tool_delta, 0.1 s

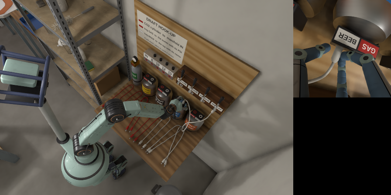R 263 1202 643, 57 55 61, -71 -5 71, 18, tips 0 -35 145, 1 3 142, -11 5 148. Base. Camera 1444, 0 87 49, 100 0 0

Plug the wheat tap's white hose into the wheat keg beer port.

R504500503500500500511t500502500i524502508m502500499 B500500500
